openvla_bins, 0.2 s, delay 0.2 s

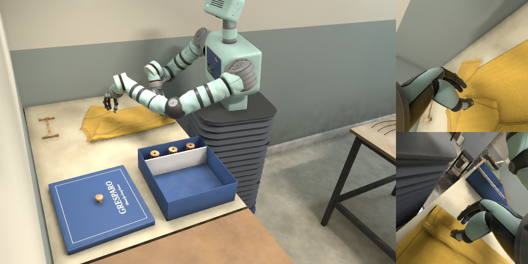R -183 -104 1688, -10 79 60, 41 58 -70, 24, tips 13 21 105, 18 58 105, 4 58 105. L -412 -111 1637, -8 83 55, 78 39 -49, 26, tips 12 -20 104, 18 -59 105, 3 -59 105. Base. Camera 923, 8 -83 -55

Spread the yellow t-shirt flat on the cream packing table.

125 129 139 122 131 127 77 128 128 128 128 128 128 128 128 128 128 128 128 128 128 128 83 128 128 128 128 128 128 128 128 128 128 128 128
